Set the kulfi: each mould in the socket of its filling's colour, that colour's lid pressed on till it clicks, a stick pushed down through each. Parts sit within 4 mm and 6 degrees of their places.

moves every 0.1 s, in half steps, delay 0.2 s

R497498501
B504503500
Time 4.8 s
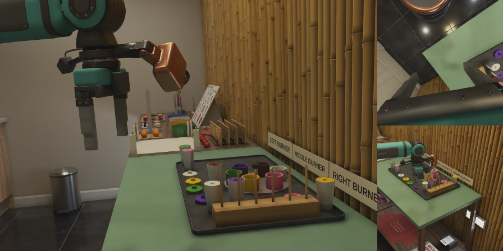C508 R463524404500600500523500597110

B514510500
B528520500
B539528500
B545532500
B545532500
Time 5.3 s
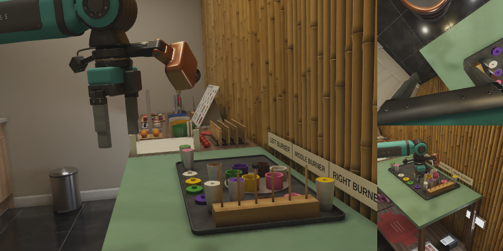C508 R471524407500600500523500597110

B540528500
B529520500
B515510500
hold
R495496497
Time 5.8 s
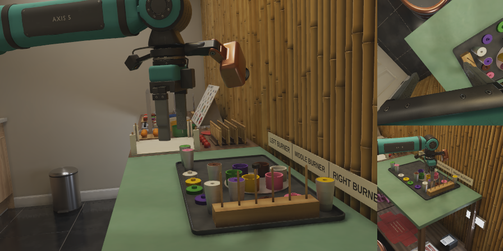C508 R493524416500600500523500597110

hold
hold
hold
hold
hold
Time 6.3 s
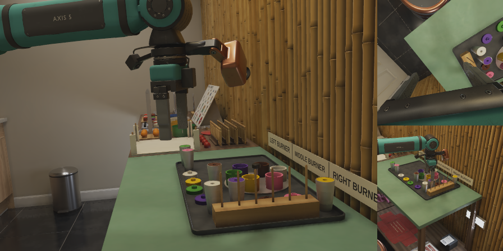C508 R493524416500600500523500597110

R503504511500492500460
R508512526500484500460
R520526553500472500465
R531538580500466500500
R539548601500460500500
R544554613500458500500
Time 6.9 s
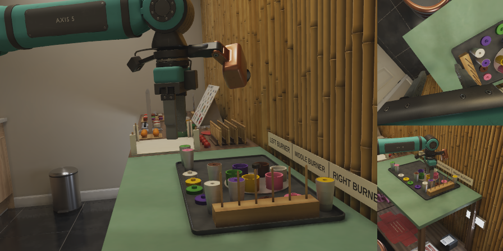C508 R494525418500600500519500598070

R546558618500458500500
R547560619501458498500
R547564616501458498500
R544570613503458499500
R540582603502458501500
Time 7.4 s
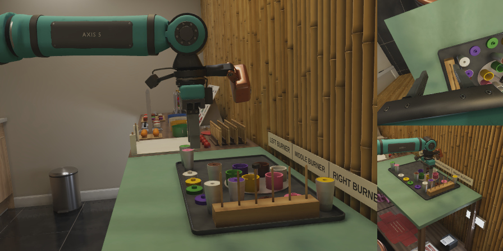C508 R502536439500600499491501600063

R535588591502458501500
R527588570501462498500
R519584548501468498500
R509566528
R504548514
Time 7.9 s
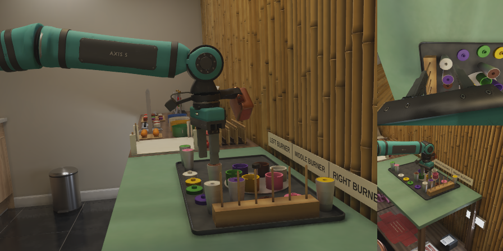C508 R510551458499600499464501593063

R500528504502496501500
hold
hold
hold
hold
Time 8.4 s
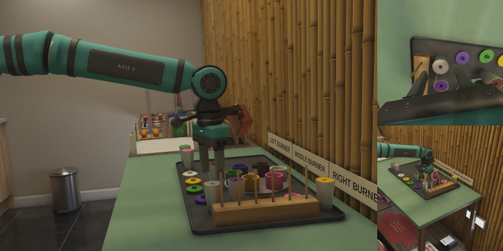C508 R512560462500600500456500590063

hold
hold
R497496498
R497494498
hold
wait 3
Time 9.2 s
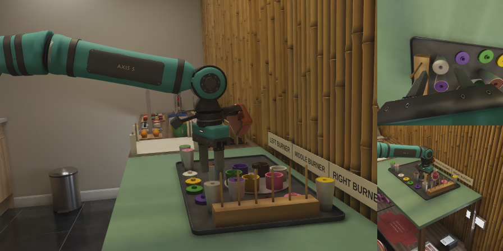C508 R511560462499600500456500590063

R498506499
R499516502
R499532502
R499542502
R498546499
R498542499
R498534499
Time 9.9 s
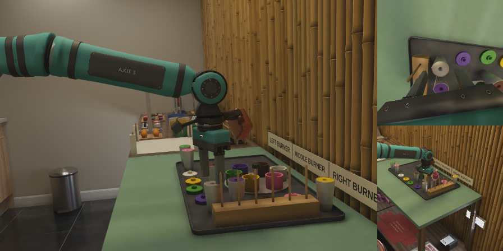C508 R512564462499600500456500590063

R498522499
R498512499
hold
hold
R498498499500500500477
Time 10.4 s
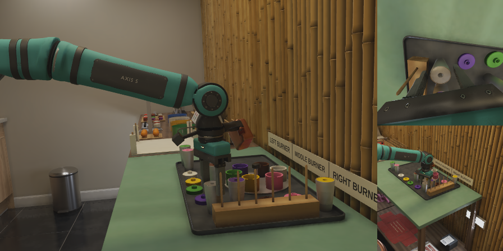C508 R512571462499600500456500590063

hold
hold
hold
R498494499
R498482499
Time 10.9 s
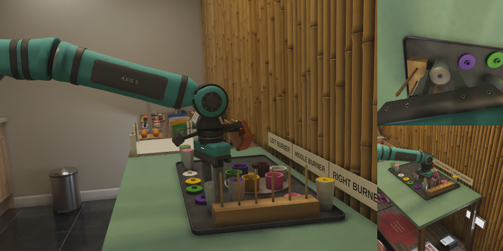C508 R512571462499600500456500590045

R498464499501498498500
R497428498501494498500
R499396502501488498500
R507372508500480500500
R519366520500474500500
R544386544500470500500
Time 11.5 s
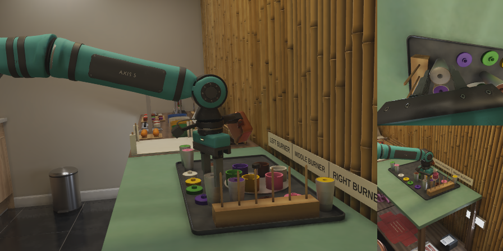C508 R512564462500600500453500588045

R568412566500468500500
R588448584500468500500
R600476596500468500500
R604498601500468500500
R605508603500468500500
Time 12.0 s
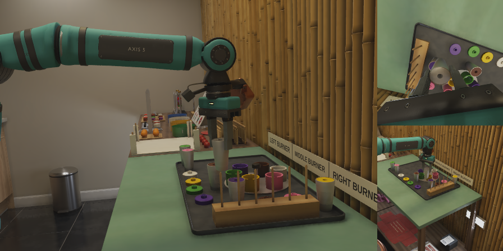C508 R520544470500600500438500578045

R605514603500468500500
R605514603501468498500
R606516602501468498500
R606516602501468498500
R604520601501468498500
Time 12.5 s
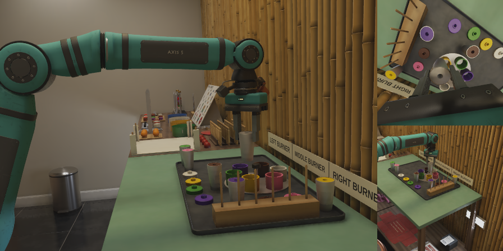C508 R541545489500600499423500564045

R599526598500468500500
R587534586500472500500
R571538570500476500500
R548536548
R528530527
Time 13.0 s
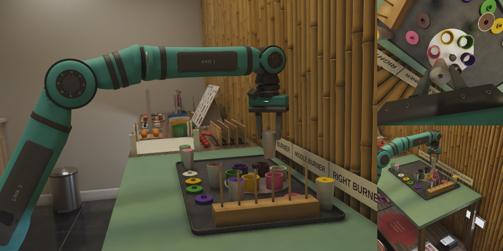C508 R558549507500600499412500548045

R512518511503496499500
hold
hold
R498498499500500500500
hold
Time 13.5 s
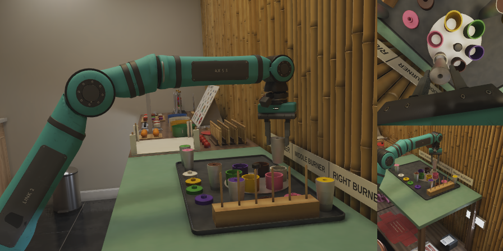C508 R567555515500600500408500540045

hold
hold
R497506498
R498518496
R498538496
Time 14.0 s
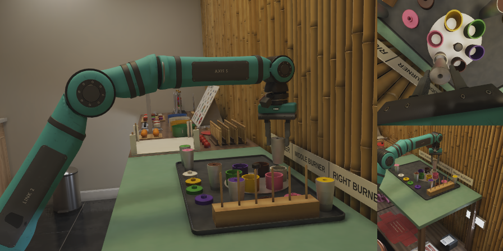C508 R567556515500600500408500540045

R498554496
R497562498
R497560498
R498548499
R498534499
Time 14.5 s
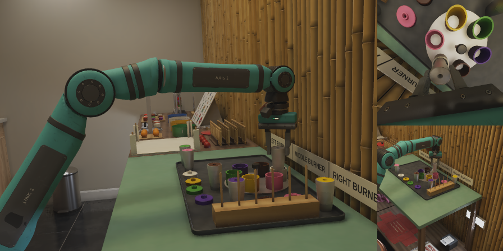C508 R567564514500600500408500540045

R498518499
hold
hold
hold
R497502498500500500518
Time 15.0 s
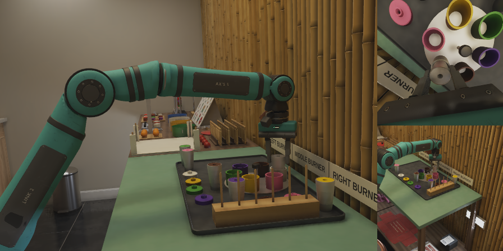C508 R567570515500600500408500540045

hold
hold
hold
R498486499
R498470499
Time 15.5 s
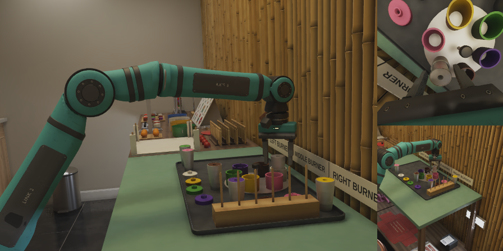C508 R567571514500600500408500540063

R499440493
R501406482
R508392454500496500500
R517402418500488500500
R528432382500476500500
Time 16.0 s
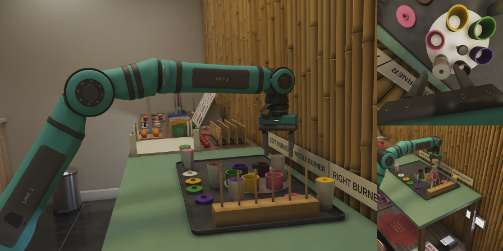C508 R567562513500600500408500540063

R534464360500466500500
R536490348500458500500
R535506345500456500500
R536516343500454500500
R535522345500454500500
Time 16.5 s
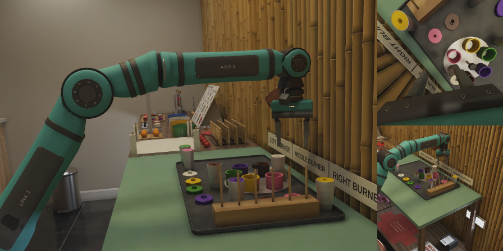C508 R573552491500600500403500523063

R533526353500456500500
R529528369498462499500
R523528396498470499500
R516526428
R509520457
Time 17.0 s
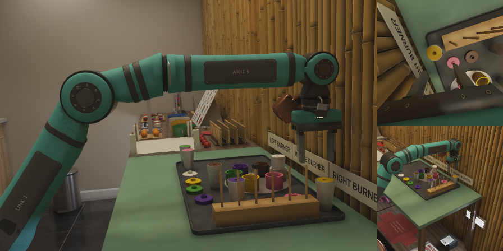C508 R579556466500600501400500496063

R503512479
hold
R498500496
hold
hold
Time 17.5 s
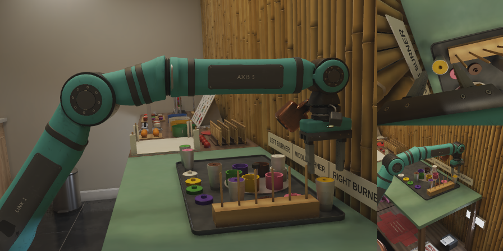C508 R581561457500600500401500488063

R498510499
R497526501
R497544501
R497554501
R498548499
R498538499
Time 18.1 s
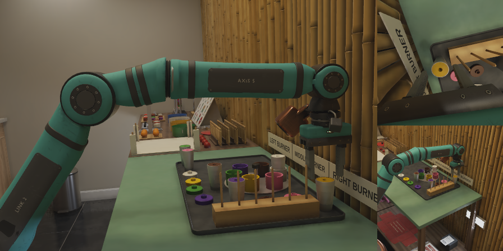C508 R581565457500600500401500489063

hold
hold
hold
R498498499500500500477
hold
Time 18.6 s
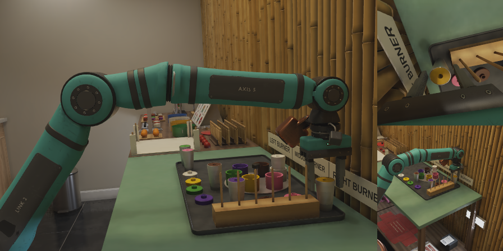C508 R581571457500600500401500489063

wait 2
R497494498
R497480498
R497458498
R495418501500504500500
R489386507500510500500
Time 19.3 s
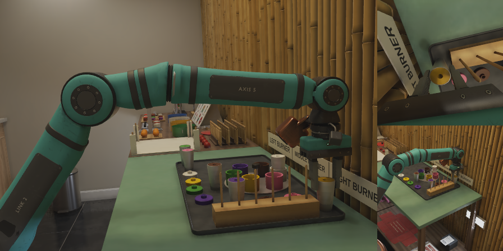C508 R581571457500600500401500489045

R468376528500516500500
R444386553500520500500
R417418581500524500500
R398452598500524500500
R389482607500526500500
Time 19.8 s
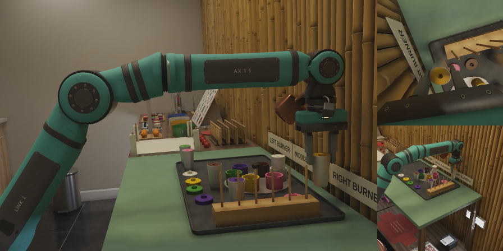C508 R578554460500600500400500495045

R385502609500524500500
R384512611502524501500
R387520610502524501500
R395522599503522499500
R410526585503520499500
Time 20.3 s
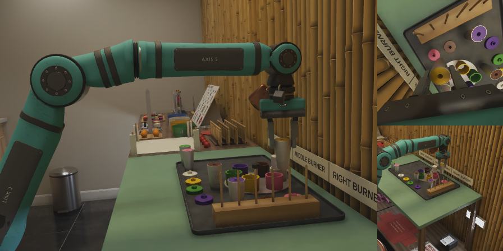C508 R561549477500600499400500510045

R433524561
R457524540
R475516520
R488508509
hold
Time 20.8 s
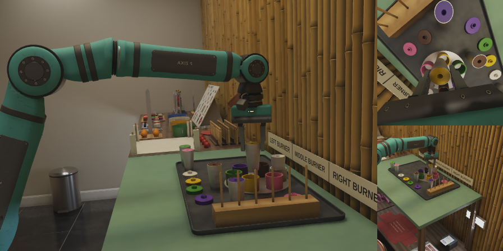C508 R543554495500600500403500523045

hold
hold
hold
R498504499
R498516496
R498538496
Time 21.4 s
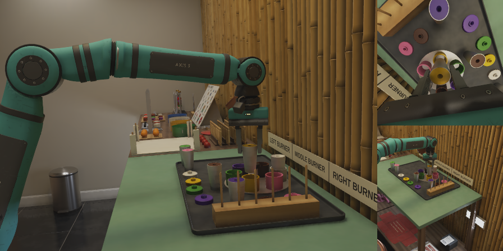C508 R542556496500600500403500523045

R498554496
R497562498
R498560499
R498548499
R498534499
